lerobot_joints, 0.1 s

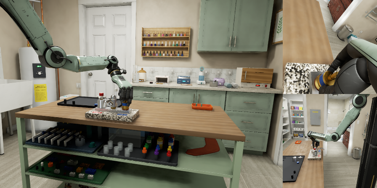R joints 22 25 69 -37 -96 92, 548 -326 910, 0 1 -100, -46 -89 -1, 20, tips 21 29 149, 20 82 150, 8 54 76, -13 52 68. Torso joints 796. Base. Camera -402 -769 1143, 93 34 -17, 34 -94 2
{"j1.pos": 22.5, "j2.pos": 24.9, "j3.pos": 68.6, "j4.pos": -36.6, "j5.pos": -95.8, "j6.pos": 91.8, "grip.pos": 17, "thumb_x.pos": 20.8, "thumb_y.pos": 29.3, "thumb_z.pos": 148.8, "index_x.pos": 20.1, "index_y.pos": 82.1, "index_z.pos": 150.4, "middle_x.pos": 8.2, "middle_y.pos": 54.0, "middle_z.pos": 75.7, "ring_x.pos": -13.3, "ring_y.pos": 51.5, "ring_z.pos": 68.2, "t1.pos": 796.4, "forward.pos": 0.0, "left.pos": 0.0, "turn_left.pos": 0.0}

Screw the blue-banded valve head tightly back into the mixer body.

{"j1.pos": 23.5, "j2.pos": 18.3, "j3.pos": 78.7, "j4.pos": -35.5, "j5.pos": -86.3, "j6.pos": 74.0, "grip.pos": 23, "thumb_x.pos": 19.8, "thumb_y.pos": 24.8, "thumb_z.pos": 148.8, "index_x.pos": 19.1, "index_y.pos": 87.3, "index_z.pos": 150.4, "middle_x.pos": 8.2, "middle_y.pos": 53.0, "middle_z.pos": 82.7, "ring_x.pos": -13.3, "ring_y.pos": 49.5, "ring_z.pos": 74.2, "t1.pos": 796.4, "forward.pos": 0.0, "left.pos": 0.0, "turn_left.pos": 0.0}
